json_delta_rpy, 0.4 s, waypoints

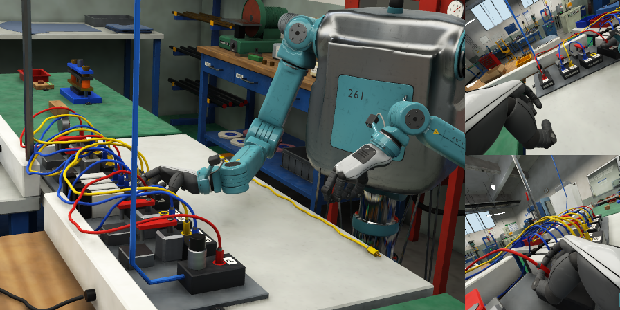R 541 -374 78, 90 -27 -35, -22 -96 17, 2, tips 18 34 106, 19 57 106, 6 45 63. L 464 93 152, -8 -24 -97, -95 32 0, 16, tips 17 -25 106, 17 -69 107, 6 -43 74. Base. Camera 1728 653 633, -80 -53 -28, -56 82 6

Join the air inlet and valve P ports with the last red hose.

{"right": {"position": {"x": -2.5, "y": 0.3, "z": -8.8}, "rotation": {"roll": 0.2, "pitch": 0.2, "yaw": 0.1}, "grip": 0.00, "thumb": {"thumb_x": 0.7, "thumb_y": 9.8, "thumb_z": -5.6}, "index": {"index_x": 1.3, "index_y": -8.6, "index_z": -4.2}, "middle": {"middle_x": 0.0, "middle_y": 0.1, "middle_z": 0.6}}, "left": {"position": {"x": -0.1, "y": 0.0, "z": 0.0}, "thumb": {"thumb_x": -0.1, "thumb_y": 0.0, "thumb_z": 0.0}, "index": {"index_x": -0.3, "index_y": 0.1, "index_z": -0.1}, "middle": {"middle_x": 0.0, "middle_y": 0.0, "middle_z": 0.1}}, "base": {"forward": 0.0, "left": 0.2, "turn_left": 0.0}}
